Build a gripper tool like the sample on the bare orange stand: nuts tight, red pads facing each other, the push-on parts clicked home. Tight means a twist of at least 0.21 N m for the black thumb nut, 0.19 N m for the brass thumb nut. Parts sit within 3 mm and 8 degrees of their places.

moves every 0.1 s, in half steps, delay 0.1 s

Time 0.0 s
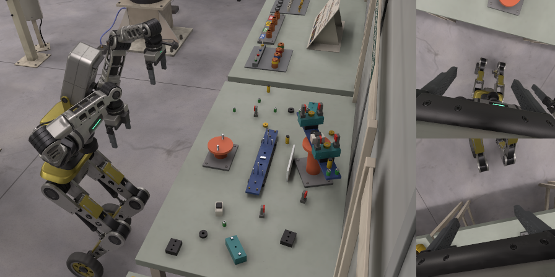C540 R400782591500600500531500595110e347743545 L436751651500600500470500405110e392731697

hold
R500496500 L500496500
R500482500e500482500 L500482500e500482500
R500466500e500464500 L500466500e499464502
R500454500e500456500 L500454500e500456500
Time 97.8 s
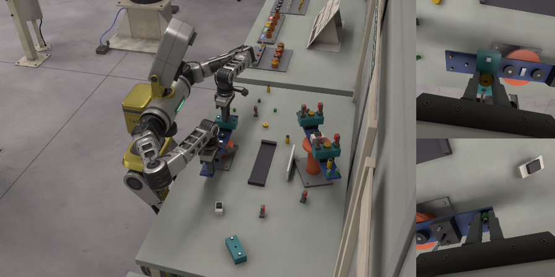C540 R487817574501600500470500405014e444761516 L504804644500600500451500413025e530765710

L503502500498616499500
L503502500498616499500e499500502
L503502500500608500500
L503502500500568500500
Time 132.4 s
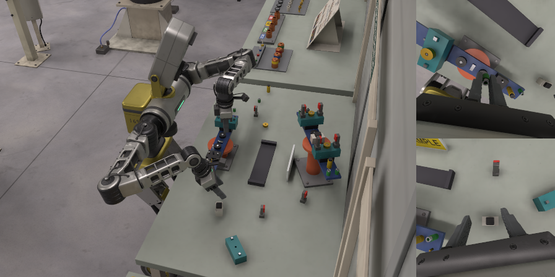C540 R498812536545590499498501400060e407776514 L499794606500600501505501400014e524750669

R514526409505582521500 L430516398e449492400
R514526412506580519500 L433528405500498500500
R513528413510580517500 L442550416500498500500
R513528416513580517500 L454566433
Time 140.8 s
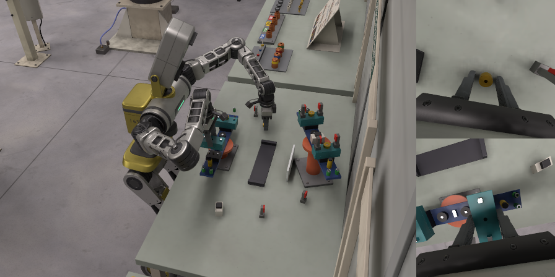C540 R489797596515599495469500405044e466753529 L552839669500600500505500600042e521766732

R504498505
hold
R500498503
R500500503
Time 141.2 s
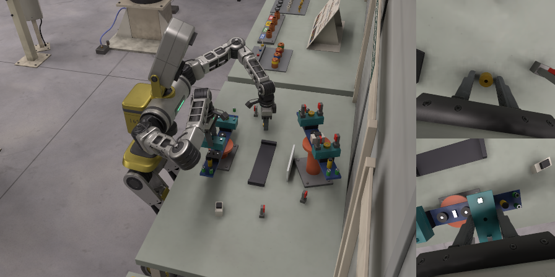C540 R490797597514599494469499405044e467753530 L552839669500600500505500600042e521766732

hold
R500500503
hold
hold
R500518503 L500500500500498500460
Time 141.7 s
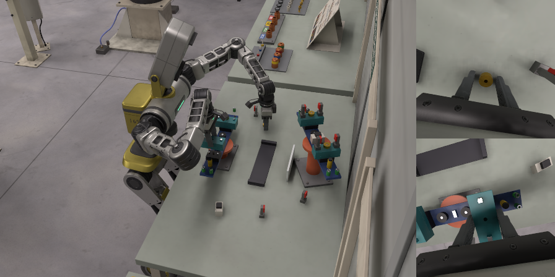C540 R490798597514599494469499405044e467753530 L552839669500600500505500600042e521766732

R500538503 L500500500500498500460
R500544503 L500500500500500500475
R500540503 L500498500
R500530503 L500482500
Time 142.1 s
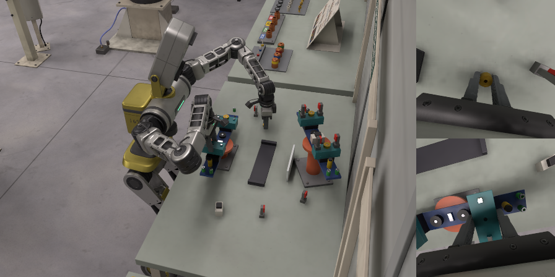C540 R489806597514599495469499405044e468757529 L552839669500600500504500600023e521766732

R502516501 L498462499e496478499
R500506503 L489432487500496500500
R499502502501500498510 L475410473500494500500
R499500502500500500508 L461406455500488500500
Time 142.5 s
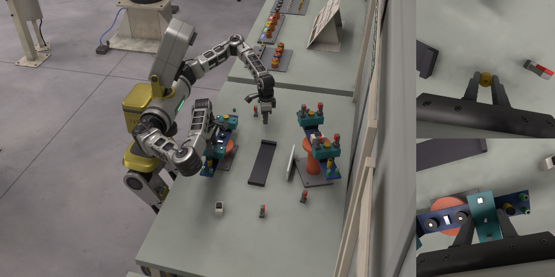C540 R490809597515599495469500405054e469759529 L549825666500600500502500600023e520760732

R500496500 L448416438500484500500
R500480500 L438428426502482501500
R500458497 L431438421500482503500e511450444
R502434484502498501500 L429450417499482502500e509448433
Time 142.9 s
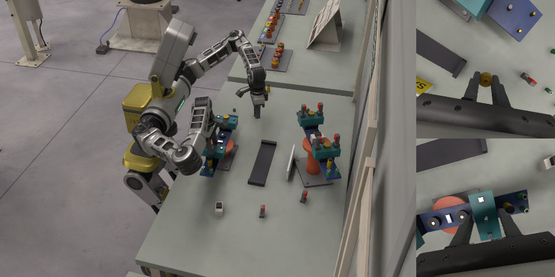C540 R489806597514599495469499405052e469758529 L538810653500600500490500600023e521753725

R503426465502496501500 L427458413498482499500
R504466429501492506500 L425464409500482500500
R505516400501488508514 L425468409499482502500
R506554389503486510500 L423474408499480502500
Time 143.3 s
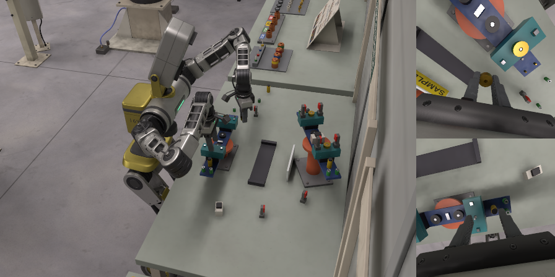C540 R490796585512599496474500404052e460756524 L521801634501600500477500597023e523742708

R505572390501484508500e404558456 L423478408499480502500
R505580393501484508500 L423484408499482502500
R506582396501484508500 L422488410500482500500
R505582397501486508500 L425494412498484499500
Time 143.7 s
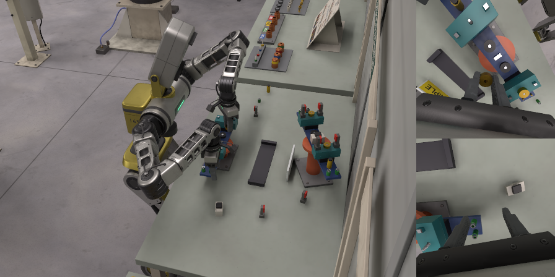C540 R492812561505600500485501401066e439770514 L504796614500600500463500593023e520734687

R504574402500488507500 L431498418497486500500
R505554425498490506500 L448500438499490502500
R503532451 L469500461
R503514475 L486500482
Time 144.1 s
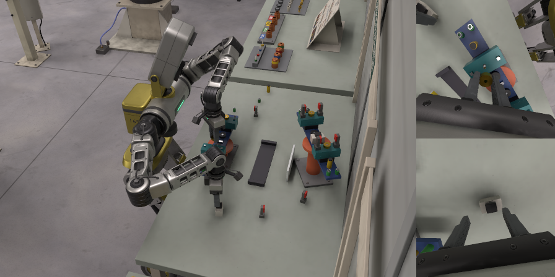C540 R492825543499600501494501400066e428776512 L491796598500600500454500589023e512731667

hold
hold
hold
L502510501
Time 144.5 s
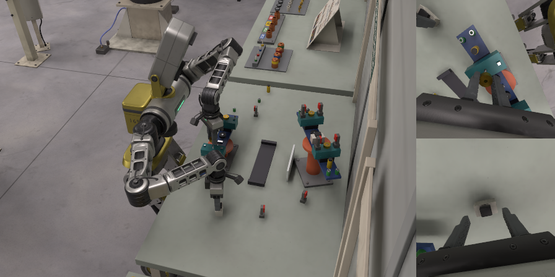C540 R492826541499600500494500400066e427777512 L489796597500600500454500589023e511731665

L503520500
L503522500
L500520500
L500514500
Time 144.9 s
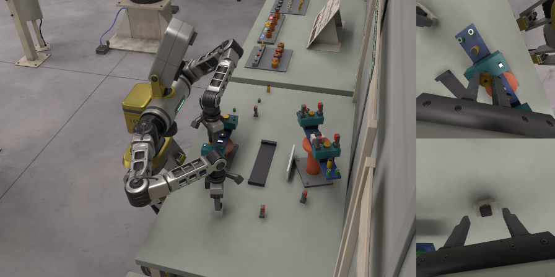C540 R493826541500600500493500400066e427777512 L490800596500600500454500589023e512733664

L500510500
hold
hold
hold
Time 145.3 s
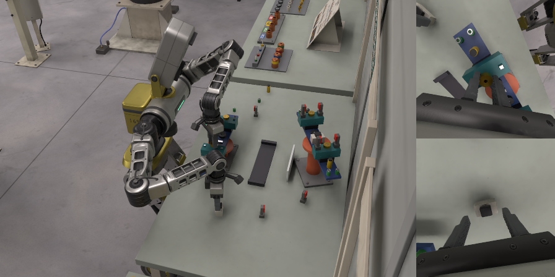C540 R493826541500600500493500400066e427777512 L490802596500600500454500589023e512733664

L500508500
L500514500500508500500
L500512500500548500500
L500504500500592500500
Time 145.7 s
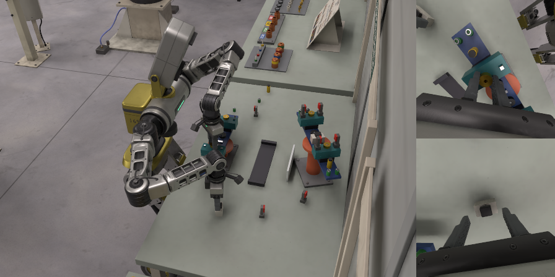C540 R493826541500600500493500400066e427777512 L490804596500600500461500592023e513734663

L502500501500612500500
L502500501498616499500
L502500501498616499500
L502500501500616500500
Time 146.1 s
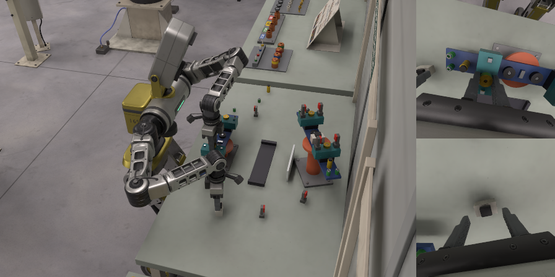C540 R492826541500600500493500400066e427777512 L489804596500600500543500590023e517741663

L502500501500616500500
L502500501500616500500e511524498
L502500501500616500500
L502500501500614500500
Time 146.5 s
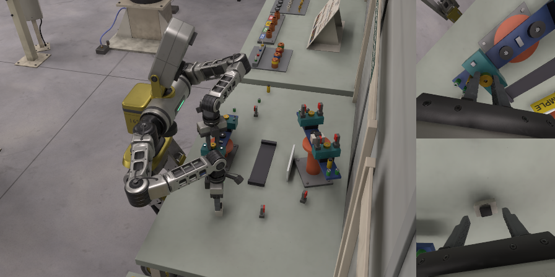C540 R492826541500600500493500400066e427777512 L489804596500600500597500524023e520748662

L502500501500614500500
L502500501500616500500
L502500501500616500500
L502500501500616500500
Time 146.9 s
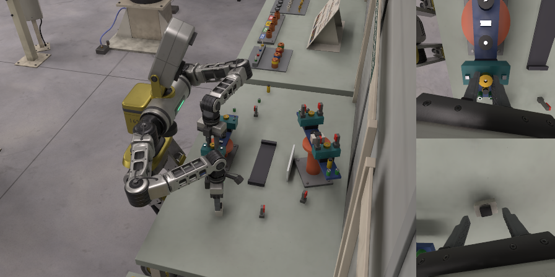C540 R492826541500600500493500400066e427777512 L489804596500600500580500440023e522754660

L502500501500616500500
L502500501500616500500
L502500501500616500500
L502500501500616500500
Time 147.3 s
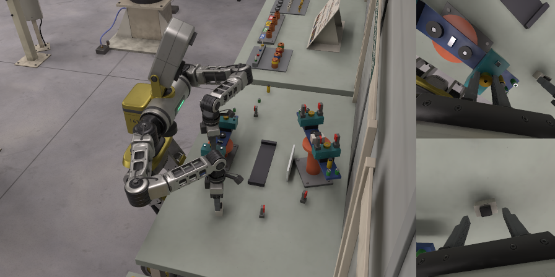C540 R492826541500600500493500400066e427777512 L489804596500600500504500400023e523759659

L502500501500616500500
L502500501500616500500e501492506
L502500501500616500500
L502500501500616500500e502504501
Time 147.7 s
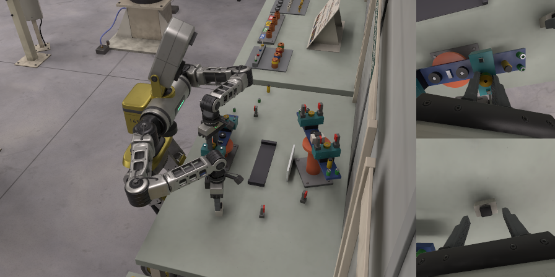C540 R493826541500600500493500400066e427777512 L489804596500600500425500434023e524761659

R500502500 L502500501500616500500
L502500501500600500511
L502500501500518500500
L500500500500430500500
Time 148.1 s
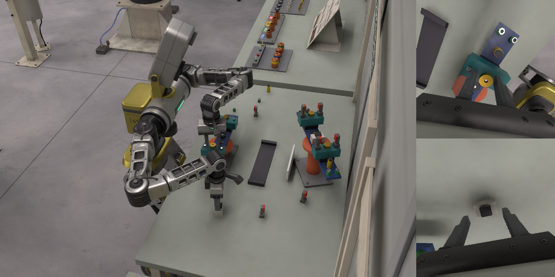C540 R492827541500600500493500400066e427777512 L490804597500600500400500501034e524763658

L500500500500390500500
L500500500500382500500
L500500500499382502500
L498500499499384502500
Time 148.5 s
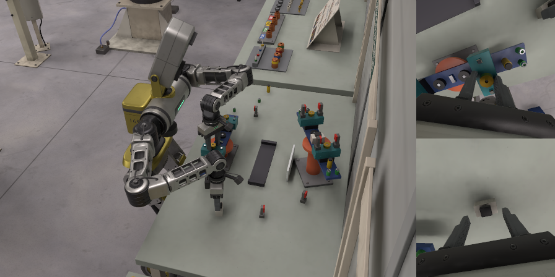C540 R492827541500600500493500400066e427777512 L490804597500600500430500428034e524760659

L500500500500384500500e495474507
L500500500500384500500
L500500500500382500500
L500500500500382500500
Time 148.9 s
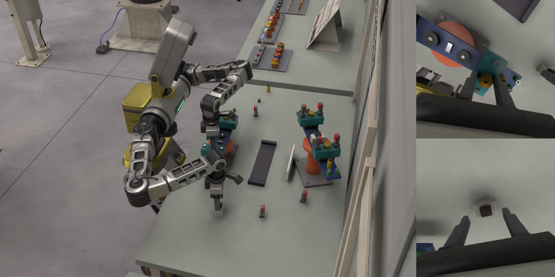C540 R492827541500600500493500400066e427777512 L490804597500600500512500401034e523755660

L500500500500384500500
L500500500499384502500
L500498500499384502500e490468507
L500500500500384500500
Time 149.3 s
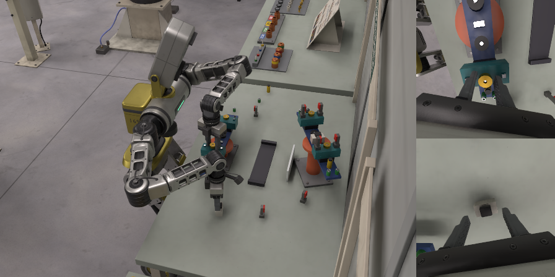C540 R492826541500600500493500400066e427777512 L490804596500600500585500447034e521750661

L500500500500382500500
R500500500 L500500500500382500500
L500500500500384500500
L498500499500384500500
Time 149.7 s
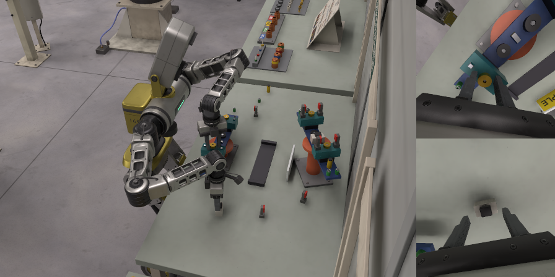C540 R492826541500600500493500400066e427777512 L490804596500600500594500534034e518743663

L500498500500384500500
L500498500500384500500e475462504
L500500500500384500500
L500500500500384500500
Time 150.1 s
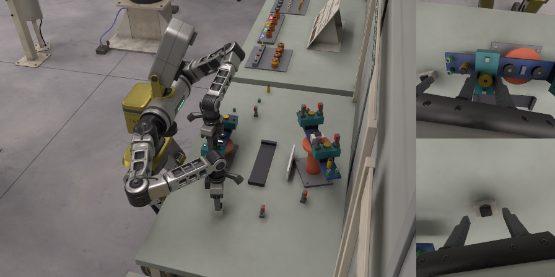C540 R492826541500600500493500400066e427777512 L490804596500600500533500594034e514736663

L500500500500382500500
L500500500500390500500
L500500500500434500500
L500500500499478502500
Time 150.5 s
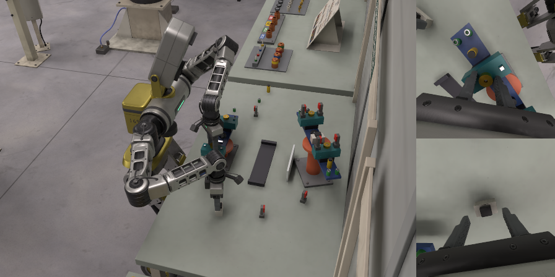C540 R492826541500600500493500400066e427777512 L490804596501600500453500588034e507728663

hold
hold
L500500500501550498466
L500500500501598498500
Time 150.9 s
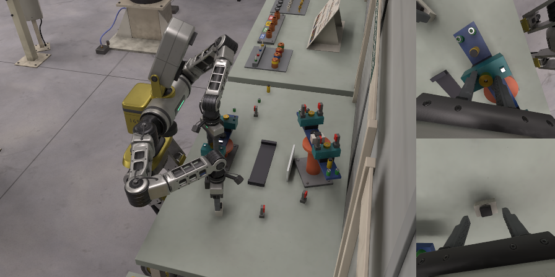C540 R492826541500600500493500400066e427777512 L490804596500600500454500589034e507727663

L502500501500614500500
L502500501500614500500
L502500501500614500500
L502500501500614500500e521530498
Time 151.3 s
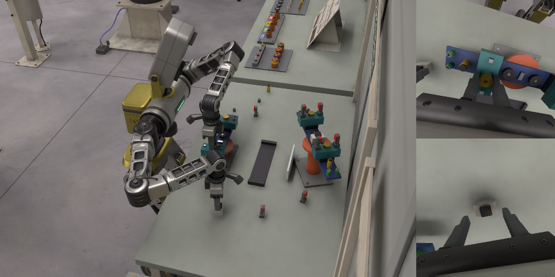C540 R492826541500600500493500400066e427777512 L489804596500600500538500593025e513735663

L502500501500616500500
L502500501500616500500
L502500501500614500500
L502500501500614500500
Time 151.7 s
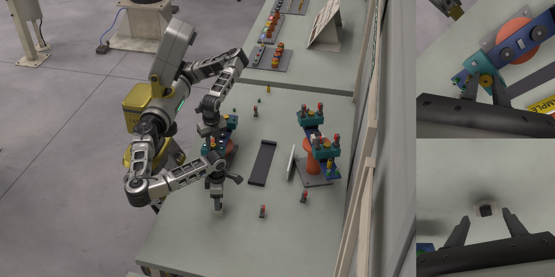C540 R492826541500600500493500400066e427777512 L489804596500600500596500530025e518742663

L502500501500614500500
L502500501500614500500
L502500501498616499500
L502500501498616499500
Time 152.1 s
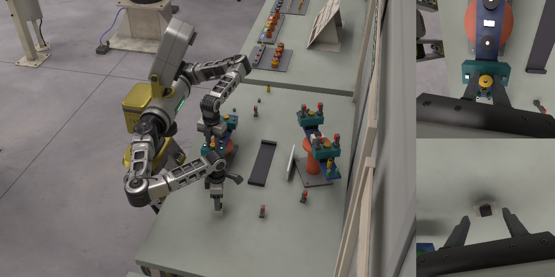C540 R492826541500600500493500400066e427777512 L489804596500600500584500446025e521749661

L502500501500614500500e505518496
L502500501501614498500
L502500501500614497500
L502500501500616500500
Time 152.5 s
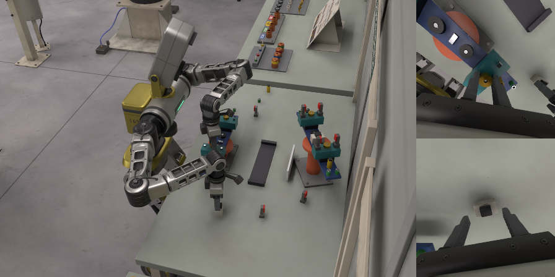C540 R492826541500600500493500400066e427777512 L489804596500600500512500401025e522754661

L502500501500616500500
L502500501500614500500
L502500501500614500500
L502500501498616499500
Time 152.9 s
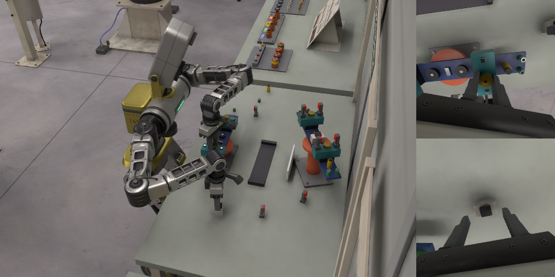C540 R492826541500600500493500400066e427777512 L489804596500600500431500428025e524760659

L502500501498616499500
L502500501500598500510
L502500501500518500509
L500500500500432500500
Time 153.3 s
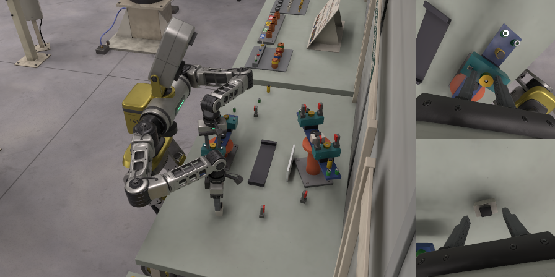C540 R492826541500600500493500400066e427777512 L490804597500600500400500492034e524764659

L498500499500394500500
L498500499500386500500
L500500500500386500500e497476505
L500500500500386500500
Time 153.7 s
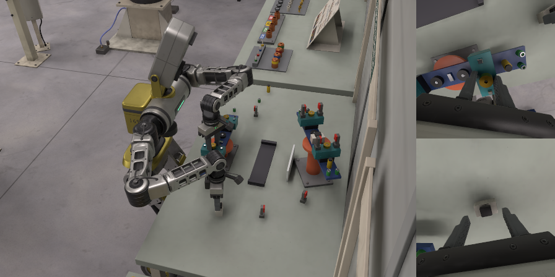C540 R492826541500600500493500400066e427777512 L490804596500600500435500424034e524761659

L500500500500386500500
L500498500499386502500
L500498500499386502500
L500500500500386500500e493472507
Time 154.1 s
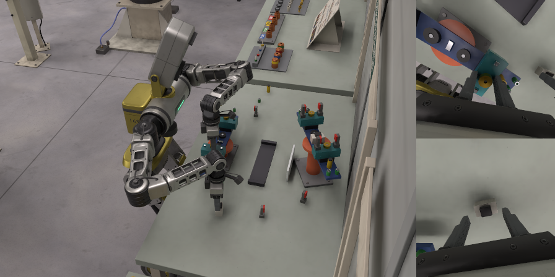C540 R492826541500600500493500400066e427777512 L490804596500600500517500401034e523756660

L500500500500386500500
L500498500500386500500
L500500500499386502500
L500500500500386500500
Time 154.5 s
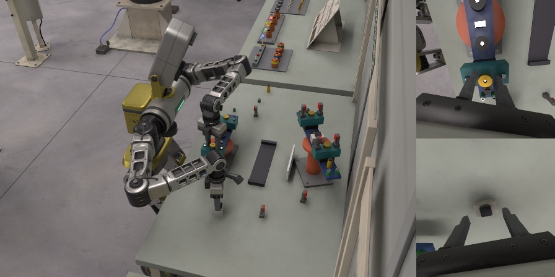C540 R492826541500600500493500400066e427777512 L490804596500600500586500450034e521750661

L499500502500386500500
L500500500500386500500
L500500500500386500500e484464506
L500500500500386500500
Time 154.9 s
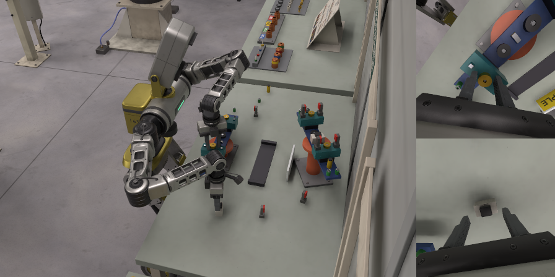C540 R492826541500600500493500400066e427777512 L490804597500600500594500534034e519744662

L500500500500386500500
L500500500500386500500
L500498500500386500500
L500498500499388502500
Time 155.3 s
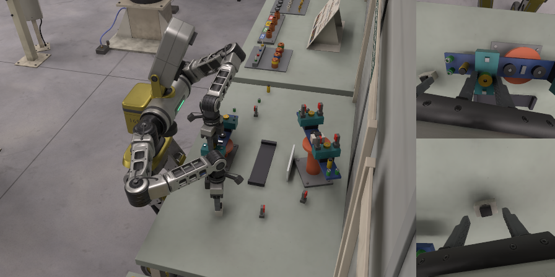C540 R492826541500600500493500400066e427777512 L490804596500600500534500594034e514736663

L500500500499388502500
L500500500500386500500e464462499
L498500499500386500500
L498500499500394500500
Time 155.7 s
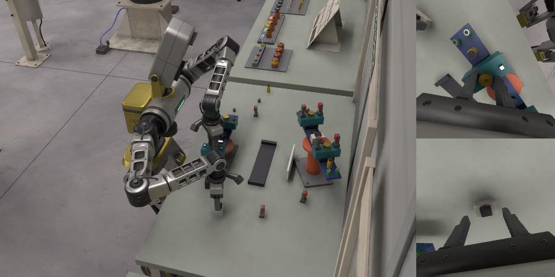C540 R492826541499600500493500400066e427777512 L490804596500600500450501587034e508729663

L500500500500434500500
L500500500500478500500
hold
hold
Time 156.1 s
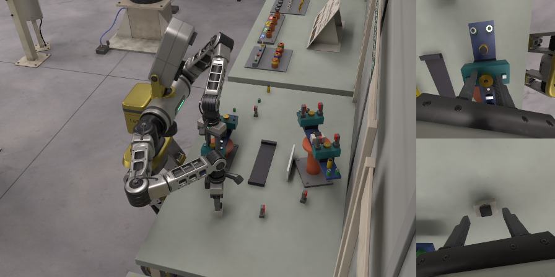C540 R492826541500600500493500400066e427777512 L490804596500600500420501560034e503724663

L502500501500550500466
L502500501500598500500
L500500500500612500500
L500500500500612500500
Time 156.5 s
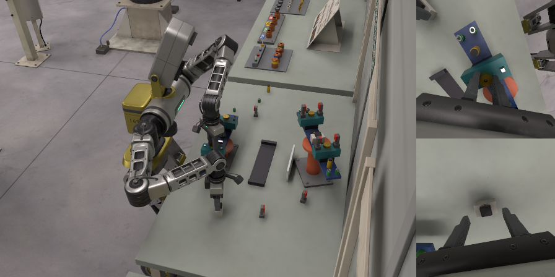C540 R492826541500600500493500400066e427777512 L490804597500600500457500590023e507727663

L500500500500614500500
L500500500500614500500
L500500500500614500500
L500500500500614500500
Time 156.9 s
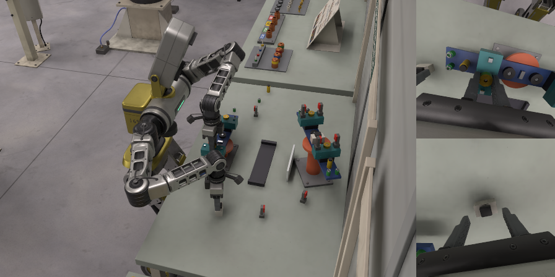C540 R492826541500600500493500400066e427777512 L490804596500600500541500591023e514736663

L500500503500614500500
L500500503500612500500
L500500503500612500500
L500500503500614500500e511524498
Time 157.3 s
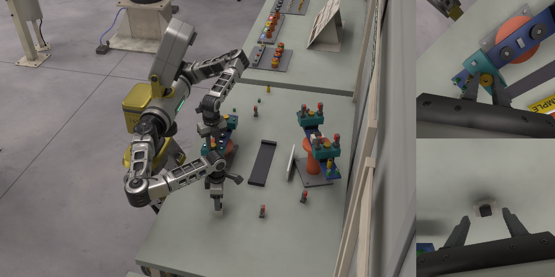C540 R492826541500600500493500400066e427777512 L489804596500600500598500517023e519745662

L500500503500614500500
L503500502500614500500
L503500502500614500500
L503500502500614500500
